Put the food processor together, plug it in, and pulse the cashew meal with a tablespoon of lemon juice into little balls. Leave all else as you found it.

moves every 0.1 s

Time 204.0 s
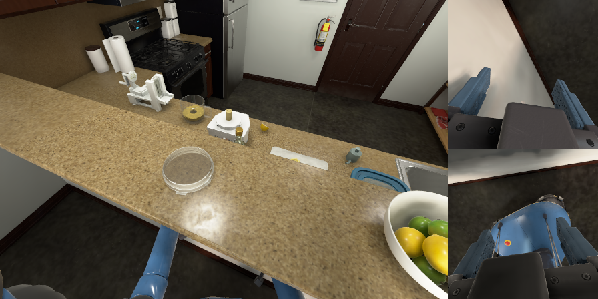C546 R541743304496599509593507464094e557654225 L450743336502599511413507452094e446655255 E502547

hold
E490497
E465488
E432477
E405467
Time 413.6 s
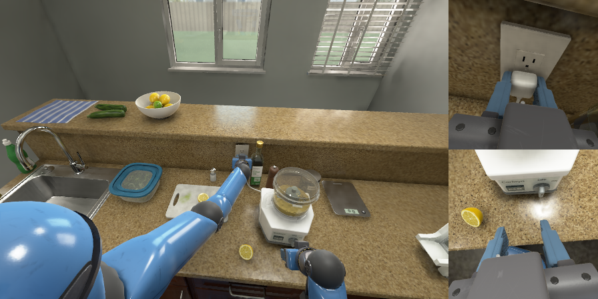C537 R557666323502586551600500497050e554659228 L525668453508540591600500491035e488623332 E525538

hold
hold
hold
hold
L501499513
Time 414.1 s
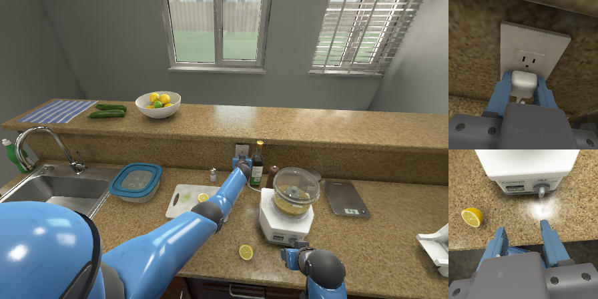C537 R557666323502586551600500497050e554659228 L525668453508540591600500491035e488624332 E525538

L501499510
L501499506
L500499502
L500499499
L501499498
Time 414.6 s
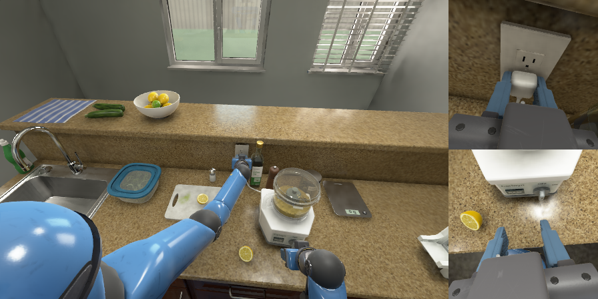C538 R556667322502587550600500497050e554659225 L524668449508539592600500491035e486628325 E525538

hold
hold
hold
hold
hold
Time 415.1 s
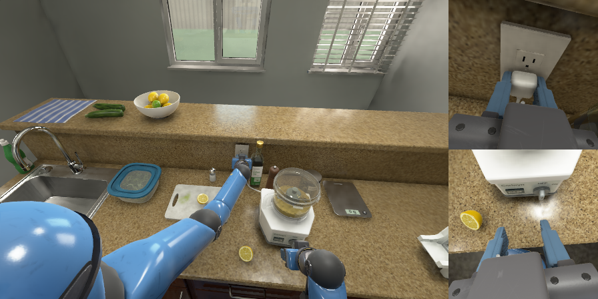C538 R556667322502587550600500497050e554659225 L525668450508539592600500491035e486628325 E525538

hold
hold
hold
hold
hold
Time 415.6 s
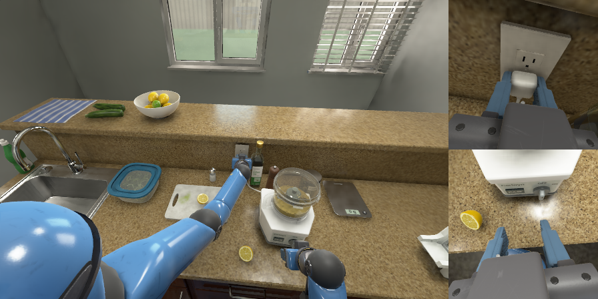C538 R556667322502587550600500497050e554659225 L525668450508539592600500491035e486628325 E525538

hold
hold
hold
hold
hold
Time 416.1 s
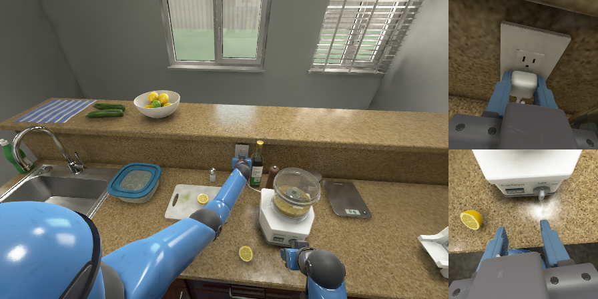C538 R556667322502587550600500497050e554659225 L525668450508539592600500491035e486628325 E525538

R500503501504502499460 L500500499
R500509504508505499460 L500501501500500500517
R500518508512508498460
R499525512514509498500
R496531515514507498500
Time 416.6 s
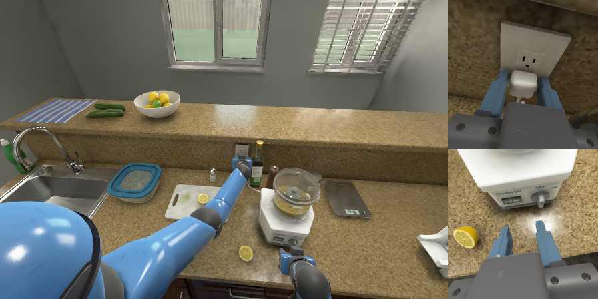C538 R556676327511576565599498485030e554659215 L525668450508540591600500491052e486627326 E525538

R493532515513505498463 L500500499
R490526512511502499500 L498496492
R489518507509500500500 L496493485
R493509503506499500500 L495491481
L493490479
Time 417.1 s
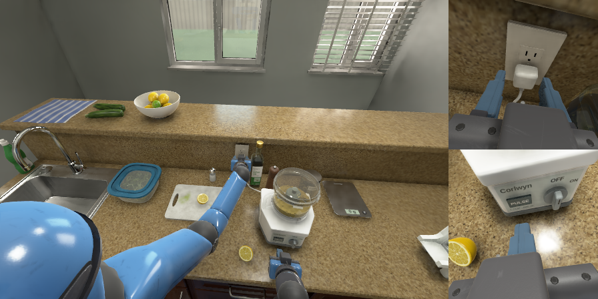C538 R552686332514564575598500482000e555658209 L523665444508540591600500491052e483634320 E525538

L490489475
L486488472499500500500
L484489469494500498500
L485491468488500497500
L487490467483502499500
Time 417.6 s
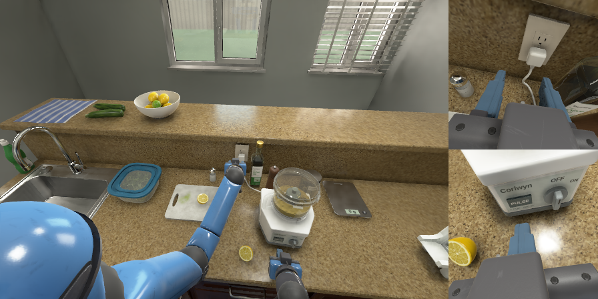C538 R552686332514564576598500483000e555658209 L515660427510551585599496490052e476646306 E525538

L489487467480505501500
L489482466479507504500
L487477465479509506500
L484473464483510506500
L482472465487510505500
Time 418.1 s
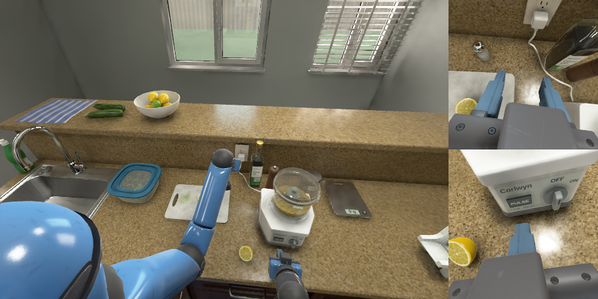C538 R552686332514564576598500483000e555658209 L508648407516578561597499475052e474645308 E525538

L484477471491509504500
L488483479495507502500
L493491490497504501500
L498497498
hold
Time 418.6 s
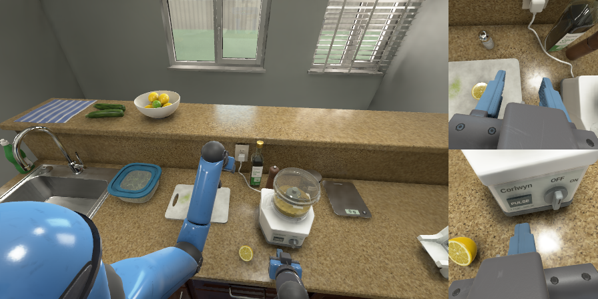C538 R552686332514564576598500483000e555658209 L503641399519582554594500467052e472645310 E525538

hold
hold
hold
hold
R500500501 L499499500
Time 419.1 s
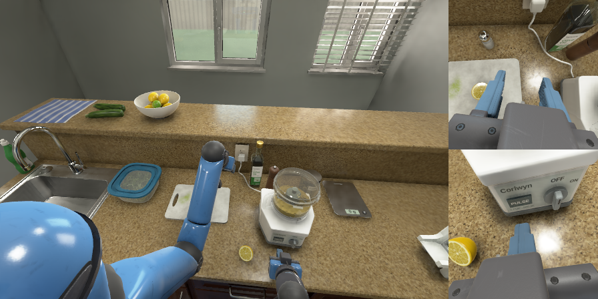C538 R552686332514564576598500483000e555658209 L503641400519582554594500467052e472645310 E525538

R500500501
hold
hold
hold
R501502508
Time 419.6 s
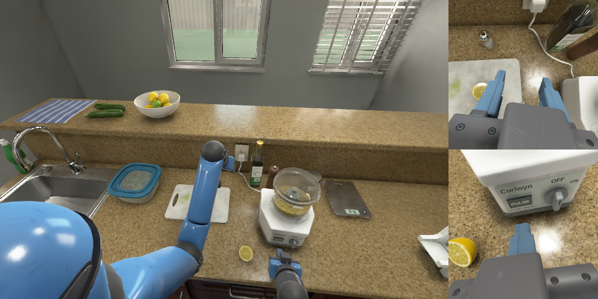C538 R552687332514564576598500483000e555658209 L503641400519582554594500467052e472645310 E525538

R503505516
R504505519
R503504518
R502502515
R502500512
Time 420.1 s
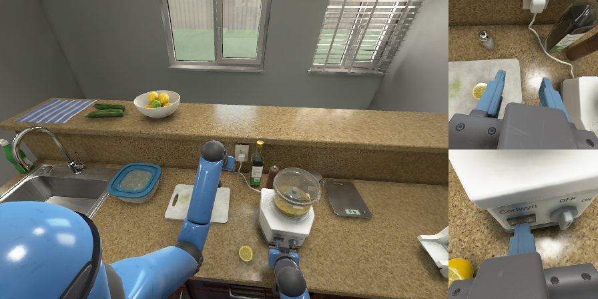C538 R554689342514564575598500483000e553659217 L503641399519582554594500467052e472645310 E525538

R502499507
hold
hold
hold
hold
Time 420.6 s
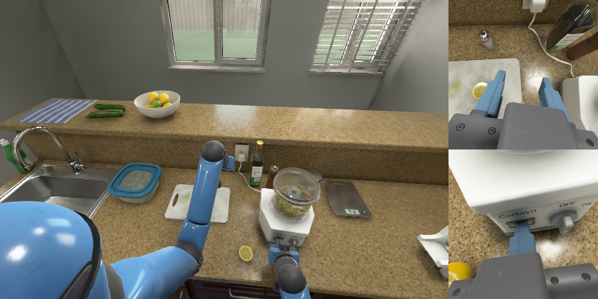C538 R554689343514564575598500482000e553659220 L503641400519582554594500467052e472645310 E525538

hold
hold
R499500498
R498500494
hold
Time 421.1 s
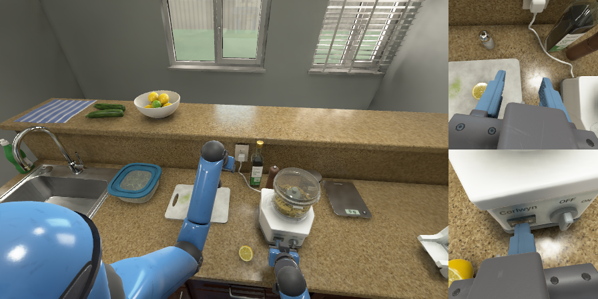C538 R554689341514564576598500483000e553659218 L503641400519582554594500467052e472645310 E525538

R500500499
R501500504
R502500507
R501500505
hold
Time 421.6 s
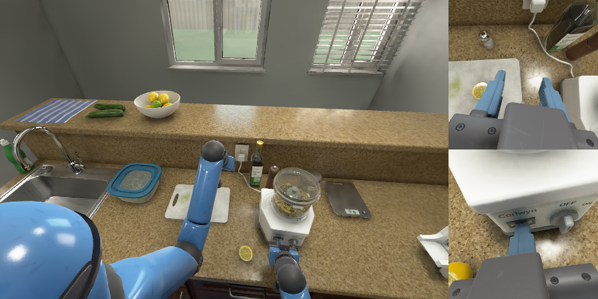C538 R554689343514564575598500482000e553659220 L503641400519582554594500467052e472645310 E525538

hold
hold
hold
hold
hold
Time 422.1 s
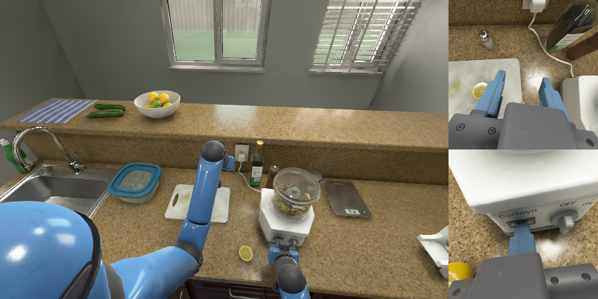C538 R554689343514564575598500482000e553659220 L503641400519582554594500467052e472645310 E525538

hold
hold
R500499502
R499499498
R499499495
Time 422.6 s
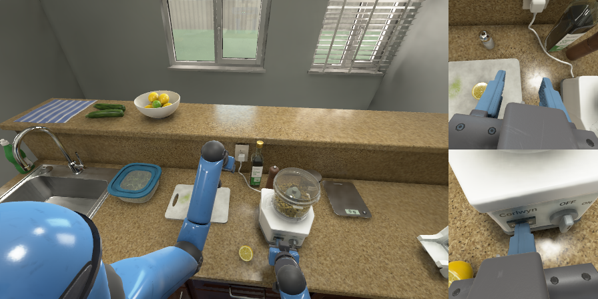C538 R554689342514564575598500483000e553659219 L503641400519582554594500467052e472645310 E525538

R499500495
R500500498
R501500504
R501500507
R501500505
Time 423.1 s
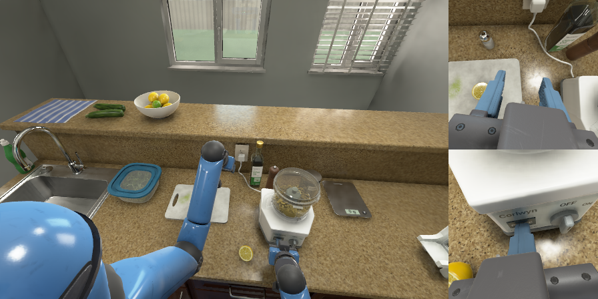C538 R554689343514564575598500482000e553659219 L503641400519582554594500467052e472645310 E525538

L500500500
hold
hold
hold
hold
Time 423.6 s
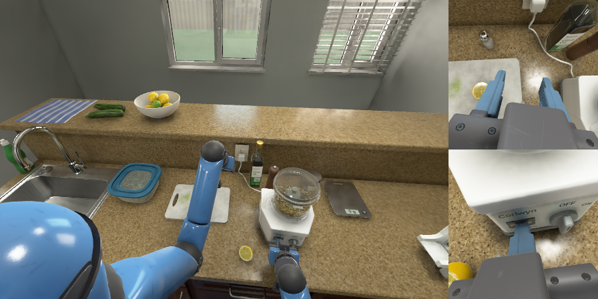C538 R554689343514564575598500482000e553659220 L503641400519582554594500467052e472645310 E525538

hold
hold
hold
hold
R499499498
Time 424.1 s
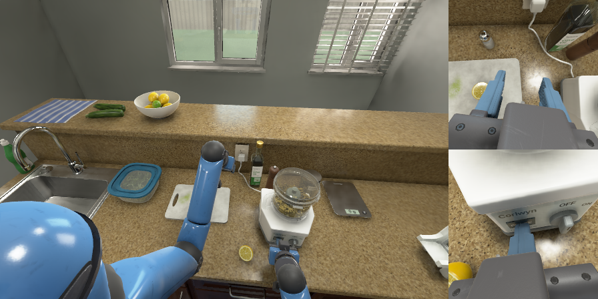C538 R554689343514564575598500482000e553659220 L503641400519582554594500467052e472645310 E525538

R498499495
R499500496
hold
R501500503
R501500507
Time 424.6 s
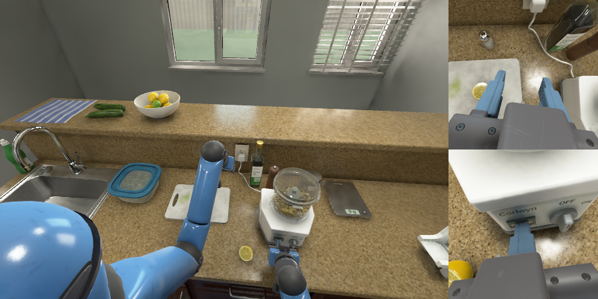C538 R554689342514564576598500483000e553659218 L503641400519582554594500467052e472645310 E525538

hold
R500499503
hold
hold
hold
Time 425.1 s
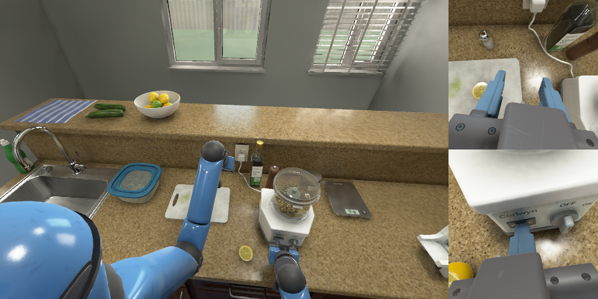C538 R554689343514564575598500482000e553659220 L503641400519582554594500467052e472645310 E525538

hold
hold
hold
hold
R500500502
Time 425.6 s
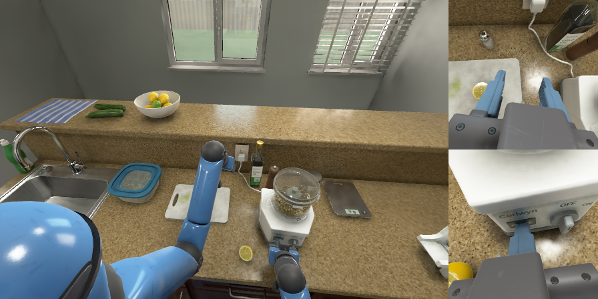C538 R554689343514564575598500482000e553659220 L503641400519582554594500467052e472645310 E525538

R500500498
R499500494
hold
hold
R500499503
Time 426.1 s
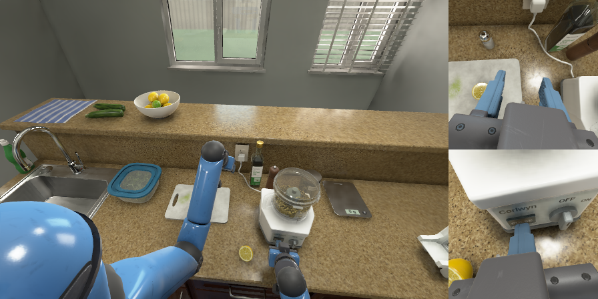C538 R554689341514564576598500483000e553659218 L503641400519582554594500467052e472645310 E525538

R501499507
R501500506
hold
hold
hold
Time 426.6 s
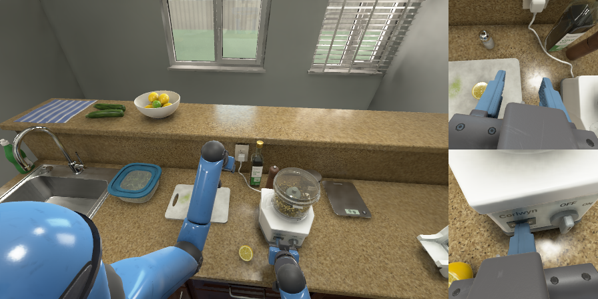C538 R554689343514564575598500482000e553659220 L503641400519582554594500467052e472645310 E525538

hold
hold
hold
hold
hold
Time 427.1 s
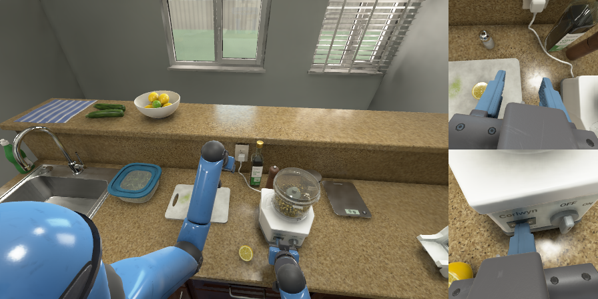C538 R554689343514564575598500482000e553659220 L503641400519582554594500467052e472645310 E525538

hold
R500499498
R499499494
hold
hold
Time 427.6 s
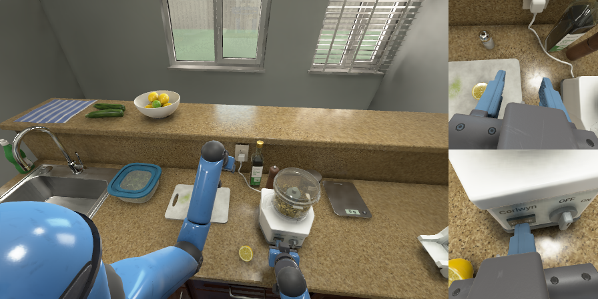C538 R554689341514564576598500483000e553659218 L503641399519582554594500467052e472645310 E525538

R500500499
hold
hold
hold
hold
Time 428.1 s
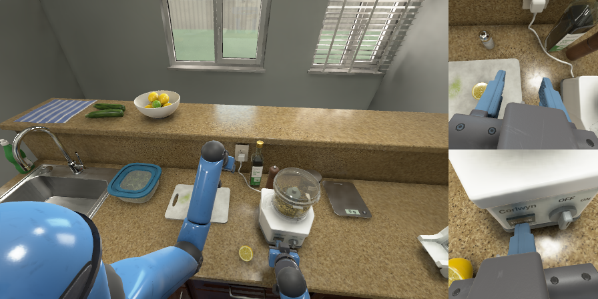C538 R554689341514564576598500483000e553659218 L503641399519582554594500467052e472645310 E525538

hold
R501500504
R501500508
hold
R500499502
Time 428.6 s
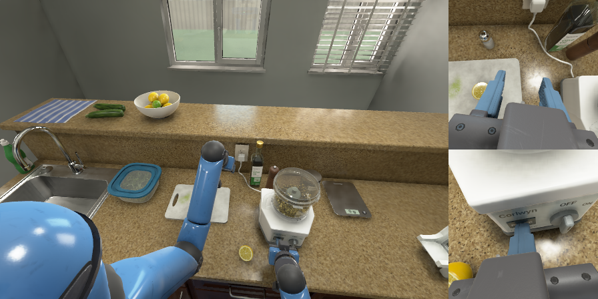C538 R554689343514564575598500482000e553659220 L503641400519582554594500467052e472645310 E525538

hold
hold
hold
hold
hold
